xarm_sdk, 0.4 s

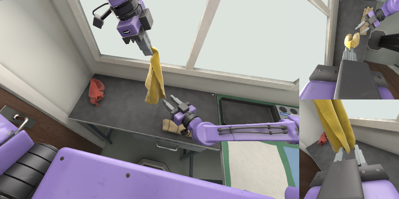R 431 -10 983, 70 67 -26, 69 -72 -1, 34. L 458 93 1221, 16 -34 -93, -99 1 -17, 2. Base. Head 12 58. Camera 118 14 1478, 52 11 -85, 21 -98 0
right.set_servo_cartesian([431.4, -10.4, 983.0, -178.9, -75.2, 42.8])
right.set_gripper_position(308)
left.set_servo_cartesian([457.6, 92.6, 1220.6, -169.6, -19.3, -94.3])
left.set_gripper_position(17)
base.move(0.0, 0.0, 0.0)
head.move(12.1, 58.1)

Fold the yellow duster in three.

right.set_servo_cartesian([453.7, 9.3, 976.4, -179.0, -75.2, 42.8])
left.set_servo_cartesian([457.3, 92.6, 1220.9, -169.6, -19.4, -94.4])
left.set_gripper_position(0)
